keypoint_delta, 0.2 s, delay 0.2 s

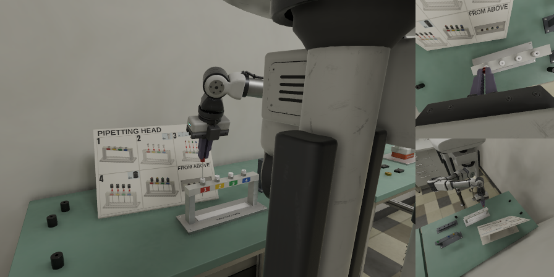R -11 224 716, -14 94 31, 91 0 42, 6. Base. Camera 449, 0 24 97, 100 -1 0

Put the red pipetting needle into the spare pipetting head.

R500547499505500503495500499
